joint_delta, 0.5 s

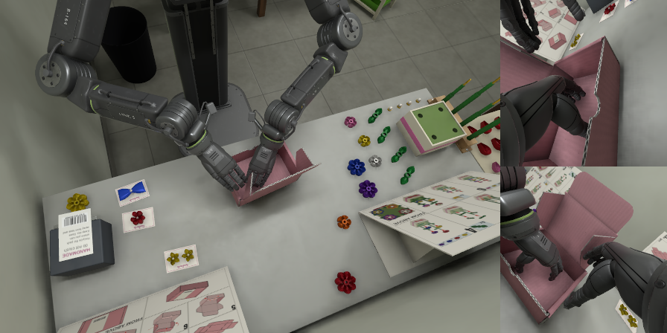R joints 44 40 -56 105 44 -53 34, 549 -86 901, 7 24 -97, 90 41 17, 77, tips 12 -5 105, 18 86 105, 3 84 105, -11 84 102, -23 82 89. L joints 52 24 -77 85 44 -48 19, 534 -4 795, 1 -1 -100, -71 70 -1, 62, tips 12 -2 105, 17 -76 105, 3 -77 105, -10 -77 102, -23 -79 90. Torso joints 733. Base. Camera 794 -175 1584, -32 19 -93, 34 94 7

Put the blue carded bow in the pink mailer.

R502584538459738493426499t500500500i500499501m500500500r500500500l499502499 L491497497486495516497485t502495500i501500500m499497501r500500500l500500500 T499 B500500500
